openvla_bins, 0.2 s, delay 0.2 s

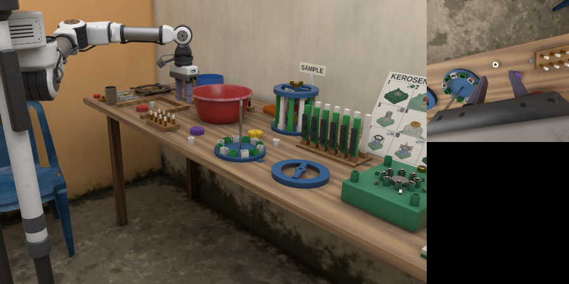R -105 -157 1503, 0 94 34, -64 -26 72, 46. Base. Camera 558, 0 -93 -35

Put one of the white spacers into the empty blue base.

128 133 130 128 128 128 107 128 128 128
